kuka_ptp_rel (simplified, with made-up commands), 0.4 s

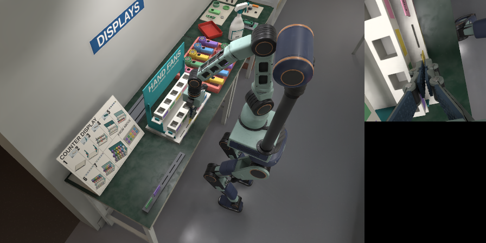R joints -45 5 -28 136 3 38 107, 335 101 95, 4 1 -100, -100 3 -4, 2. Torso joints 291. Base. Camera -27 914 1266, 27 -52 -81, -89 -46 0

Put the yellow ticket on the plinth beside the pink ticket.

PTP_REL {A1 5.98, A2 -0.93, A3 -3.61, A4 2.42, A5 0.27, A6 -2.51, A7 -10.45}
GRIP(0.0)
